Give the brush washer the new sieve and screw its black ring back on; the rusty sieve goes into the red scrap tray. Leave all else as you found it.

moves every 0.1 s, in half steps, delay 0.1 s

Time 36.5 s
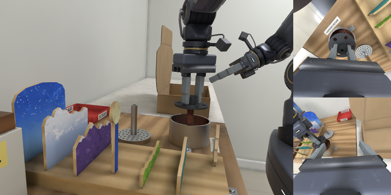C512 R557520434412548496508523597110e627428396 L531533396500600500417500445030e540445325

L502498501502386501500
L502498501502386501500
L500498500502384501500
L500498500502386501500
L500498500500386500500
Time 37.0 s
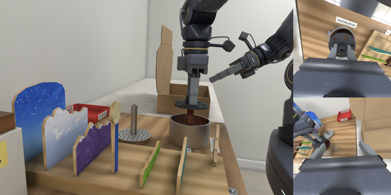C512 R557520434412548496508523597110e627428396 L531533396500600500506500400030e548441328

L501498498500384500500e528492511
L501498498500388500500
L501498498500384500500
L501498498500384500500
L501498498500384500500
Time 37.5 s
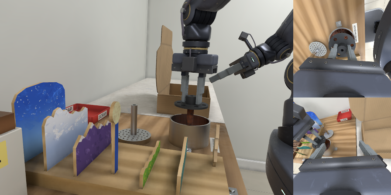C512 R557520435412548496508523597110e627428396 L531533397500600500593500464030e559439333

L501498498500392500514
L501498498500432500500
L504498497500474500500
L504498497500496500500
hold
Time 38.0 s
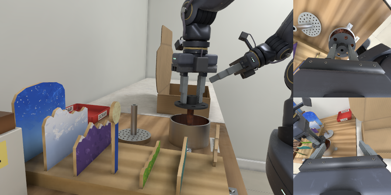C512 R557520435412548496508523597110e627428396 L531533397500600500597500525042e564438335

hold
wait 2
L501500498500546500500
L501500498500592500500
L499498497500614500500
L499498497500616500500
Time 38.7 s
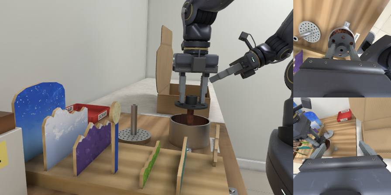C512 R557520435412548496508523597110e627428396 L531533397500600500600500494044e561438334

L501498498502614501500
L501498498502614501500
L502498496500614500500
L501498498500614500500
L501500498500614500500
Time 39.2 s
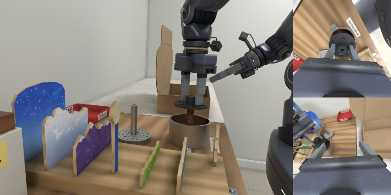C512 R557520435412548496508523597110e627428396 L531533396500600500544500410044e552440329

L501500498500616500500
L501500498500616500500
L501498498500614500500
L501498498500612500500
L503498499500616500500
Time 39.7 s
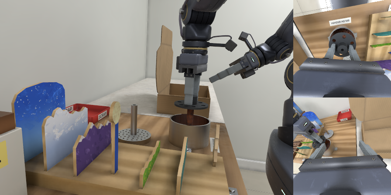C512 R557520435412548496508523597110e627428396 L531533397500600500445500417044e544443326

L502500496502614501500
L501500498502614501500
L501498498500612500500
L503498499499614502500e466522492
L502500496499616502500
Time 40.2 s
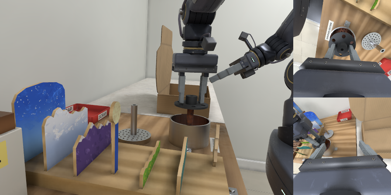C512 R557520435412548496508523597110e627428396 L531533397500600500400500507044e536447323

L502500496500614500500
L503498499500612500500
L501498498502616501500
L501498498502616501500
L501500498500616500500
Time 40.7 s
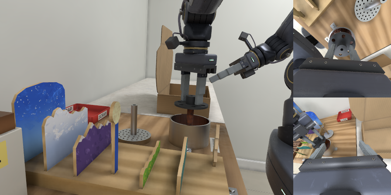C512 R557520435412548496508523597110e627428396 L531533397500600500456500590044e528453321

L501500498500614500500e470532497
L501500498500614500500
L501498498502614501500
L503498499502616501500
L502498496499616502500
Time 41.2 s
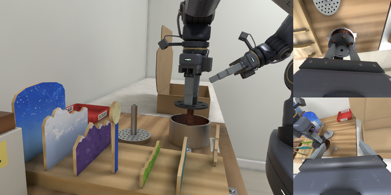C512 R557520434412548496508523597110e627428396 L531533397500600500555499583044e521460320

L503500499499606502500e478530500
L501498498500568500500
hold
hold
L503500499500500500460
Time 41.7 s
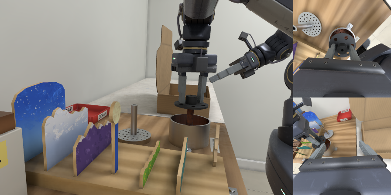C512 R557520435412548496508523597110e627428396 L530533397500600500597500525044e516466320

L503500499500500500460
L501500498500500500460
hold
L501498498502500501468
hold
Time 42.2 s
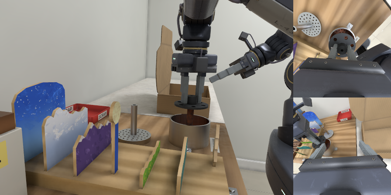C512 R557520435412548496508523597110e627428396 L531533397500600500597500525030e516466320

hold
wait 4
L501498498500452500500
L501498498500406500500
L501498498500386500500
L503498499500388500500e520474501
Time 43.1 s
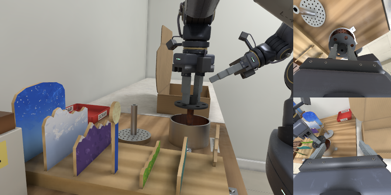C512 R557520434412548496508523597110e627428396 L530533397500600500578500563030e519463320

L503498499500384500500
L503498499500386500500
L503498499500386500500
L504498500500386500500
L504498500500386500500
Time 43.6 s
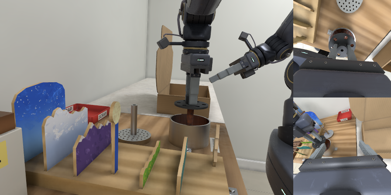C512 R557520434412548496508523597110e627428396 L530533396500600500484500599030e525455321

L504498502501384498500e524480505
L504498502501386498500
L504498502500384500500
L504498502500388500500
L503498504501386498500
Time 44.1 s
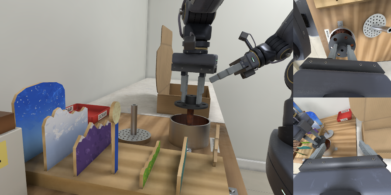C512 R557520434412548496508523597110e627428396 L531533396500600500406500535030e532449322

L501498503500386500500
L501498503500386500500
L501498503502384501500
L501498503502388501500e527488509
L499498502500386500500
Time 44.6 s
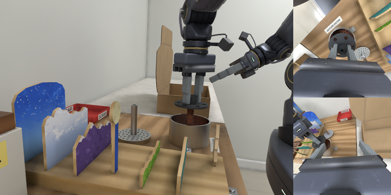C512 R557520434412548496508523597110e627428396 L531533396500600500423500436030e541444325

L499498502502386501500
L499498502502386501500
L499498502500384500500
L499498502500384500500
L498498499500386500500
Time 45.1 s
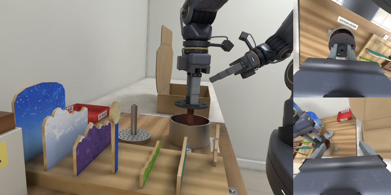C512 R557520434412548496508523597110e627428396 L531533396500600500517500401030e549441328

L498498499500388500500
L498498499500386500500
L498498499500386500500
L499498497500386500500
L499498497500384500500e531496515
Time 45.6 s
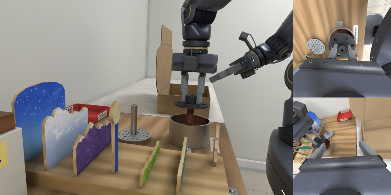C512 R557520435412548496508523597110e627428396 L531533397500600500594500465030e558439332

L501498498500394500514
L501498498500434500500
L501498498500474500500e516500508
hold
hold
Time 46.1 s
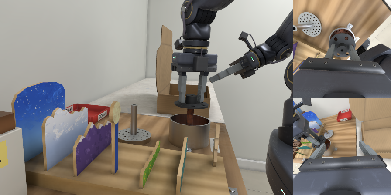C512 R557520435412548496508523597110e627428396 L531533397500600500597500526044e565438336

hold
L502500496500544500500
L502500496500588500500
L499498497500608500500
L501498498500610500500
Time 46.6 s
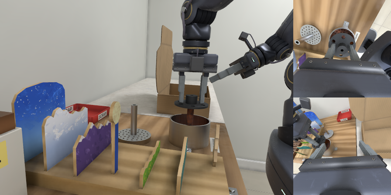C512 R557520435412548496508523597110e627428396 L531533397500600500599500486044e562438334

L501498498500610500500
L502500496500610500500
L501498498502608501500
L501498498502606501500
L501498498500608500500
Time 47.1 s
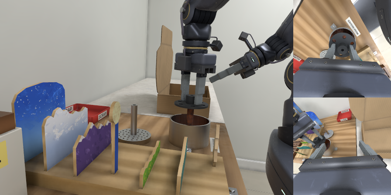C512 R557520435412548496508523597110e627428396 L531533397500600501542500409044e554439330

L502500496500610500500
L501500498500608500500
L501498498500606500500
L503498499500608500500
L503498499500608500500e465516485
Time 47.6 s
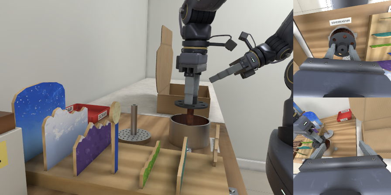C512 R557520435412548496508523597110e627428396 L531533397500600500446500416044e546442327

L502500496500608500500
L502500496502608501500
L501500498502608501500
L501498498499608502500
L501498498499610502500
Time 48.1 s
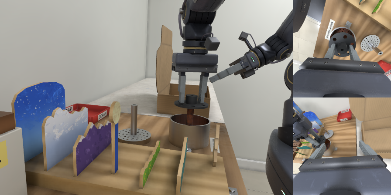C512 R557520434412548496508523597110e627428396 L531533397500600500400500499044e538446324

L503498499500606500500
L502500496500608500500
L501500498500608500500
L503500499500606500500
L503498499500606500500e468526493
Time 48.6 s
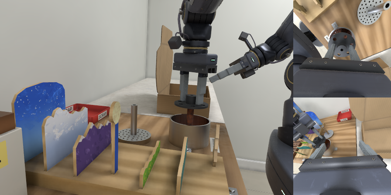C512 R557520434412548496508523597110e627428396 L531533397500600500444500583044e530451322

L501498498502608501500
L501500498502608501500
L502500496500610500500
L504498497500606500500
L501498498500608500500
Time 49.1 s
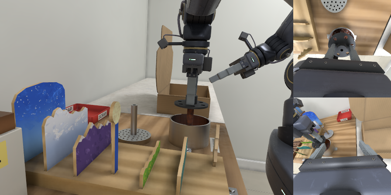C512 R557520435412548496508523597110e627428396 L531533397500600500539500592044e523457320

L501498498502610501500
L501498498502608501500e477530498
L504498497500602500500
L502500496499564502500
hold
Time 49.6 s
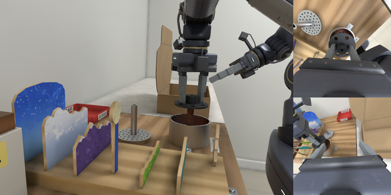C512 R557520434412548496508523597110e627428396 L531533397500600500597500523044e517464320

L503498499500504500500
L501498498500500500460
L501498498500500500460
L501498498500500500460
hold
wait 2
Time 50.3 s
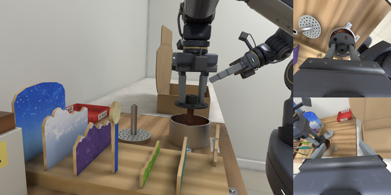C512 R557520434412548496508523597110e627428396 L531533397500600500598500518044e517465320

hold
L501500498500498500469
hold
hold
L501500498500456500500
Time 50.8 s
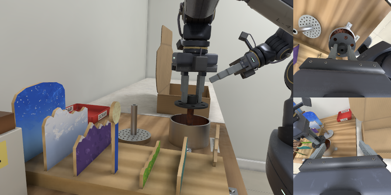C512 R557520434412548496508523597110e627428396 L531533397500600500598500519030e517465320

L501498498500412500500
L503498499500392500500e518476500
L503498499500392500500
L503498499500392500500
L503498499500392500500
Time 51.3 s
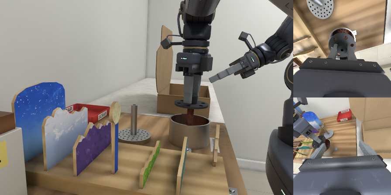C512 R557520434412548496508523597110e627428396 L531533396500600500555500584030e521460320

L503498499500390500500
L503498499500392500500
L503498499500392500500
L503498499500390500500e522480504
L503498499500392500500
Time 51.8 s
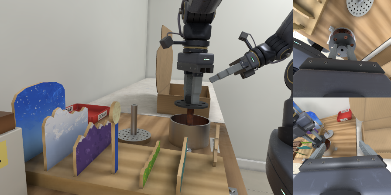C512 R557520434412548496508523597110e627428396 L531533396500600500460500592030e528453321

L502498501500392500500
L502496501500390500500
L502496501500392500500
L502496501500392500500
L502496501500392500500
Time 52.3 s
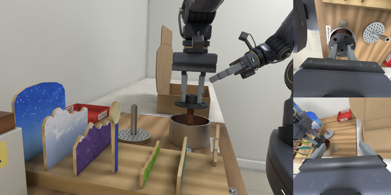C512 R557520434412548496508523597110e627428396 L531533396500600500401500517030e535447323

L502496501500390500500
L502496501500392500500
L502496501500392500500
L502496501500394500500e522490509
L500496500500392500500
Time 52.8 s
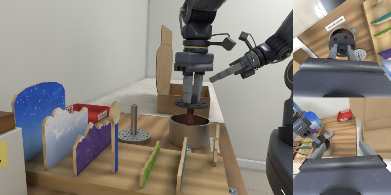C512 R557520434412548496508523597110e627428396 L531533396500600500433500426030e543443326

L500496500500392500500
L500496500500390500500
L500496500500392500500
L500494500500390500500
L500494500500392500500
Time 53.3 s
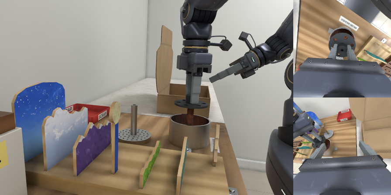C512 R557520434412548496508523597110e627428396 L531533396500600500525500403030e550440329

L500494500500392500500
L501494498500390500500
L501494498500390500500
L501494498500390500500
L501494498500390500500
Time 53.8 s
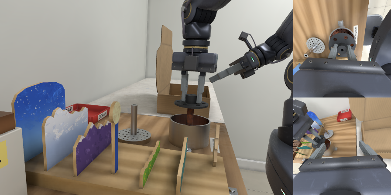C512 R557520435412548496508523597110e627428396 L531533397500600500595500468030e559438333

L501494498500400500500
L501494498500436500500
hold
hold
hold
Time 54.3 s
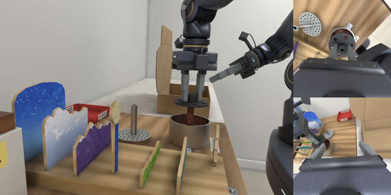C512 R557520435412548496508523597110e627428396 L531532397500600500597500525030e566438336

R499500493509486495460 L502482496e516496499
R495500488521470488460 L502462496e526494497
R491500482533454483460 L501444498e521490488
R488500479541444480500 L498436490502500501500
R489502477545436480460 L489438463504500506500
